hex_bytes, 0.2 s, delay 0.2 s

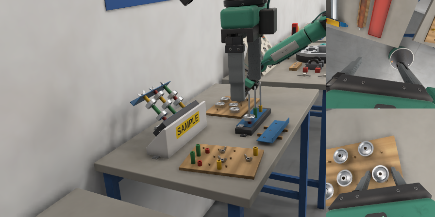R 354 582 1758, -40 89 24, 53 1 85, 61. L 121 158 557, 0 100 0, 43 0 90, 110. Base. Camera 611, -3 32 95, 99 10 0

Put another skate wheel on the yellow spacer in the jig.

7FF800800804815802CFC800800800800800800000800800800
